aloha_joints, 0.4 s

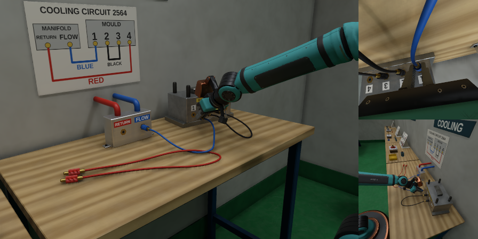R joints 15 -11 125 -36 21 45, 646 -208 56, 65 -40 -64, 52 85 0, 17. Camera 238 853 383, 41 -86 -29, -90 -43 -2
[0.265, -0.188, 2.176, -0.634, 0.368, 0.786, 0.15]

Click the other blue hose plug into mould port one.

[0.273, -0.164, 2.154, -0.609, 0.358, 0.753, 0.00]
